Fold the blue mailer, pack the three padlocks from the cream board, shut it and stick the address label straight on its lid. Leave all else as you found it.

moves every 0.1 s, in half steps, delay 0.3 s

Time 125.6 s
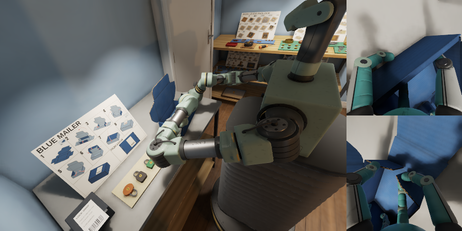C540 R504653461452585523574553460037t500435646i508497643m494497641e584629488 L481660413460590517415457530058t500569652i531485643m507501635e475612340

R499506496 L504506495i512496503
Li510498503
Li507499503
Li504499503
Li501499503
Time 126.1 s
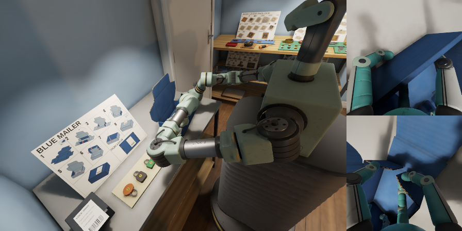C540 R504654461453585522575552459038t500434646i508497643m494497641e584628488 L482660414461590517415457530062t500569652i535486643m510504632e475612340

Li498498503
L497504495504500501500i496497502
L497504495506498502500i494496501
L500506494506500500500i493494499
L500510494503500497500i493493498
L501512496i492492498
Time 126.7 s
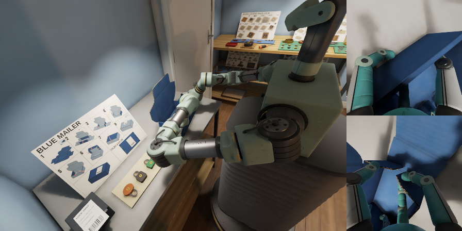C540 R504654461453585522575552459038t500434646i508497643m494497641e584628488 L482660413461590517415457530061t500569652i534489644m510505632e475612340

L501510496501500496500i493491498
Li493490500
L502506499i493488501
Li493488503
Li491489503
